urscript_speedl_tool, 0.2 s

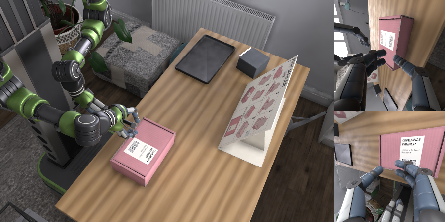R -91 900 601, 43 85 29, -34 45 -83, 25, tips 0 -22 145, 12 20 147, -12 20 147. L -202 932 647, 70 59 -41, -51 81 29, 14, tips 0 16 146, 12 -15 146, -12 -15 146. Base. Camera 1900, 3 80 60, 100 -3 0

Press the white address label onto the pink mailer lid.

speedl(in_tool([-0.055, 0.053, -0.078, 0.00, 0.00, 0.00]), a=5) # right
rq_move(169) # right
set_thumb([0.000, -0.063, 0.000]) # right
set_index([0.000, 0.063, 0.000]) # right
set_middle([0.000, 0.058, 0.003]) # right
speedl(in_tool([0.000, 0.000, 0.000, 0.00, 0.00, 0.00]), a=5) # left
rq_move(188) # left
set_thumb([0.000, 0.065, 0.000]) # left
set_index([0.000, -0.064, 0.005]) # left
set_middle([0.000, -0.068, 0.005]) # left
set_base([0.000, 0.000, 0.00])
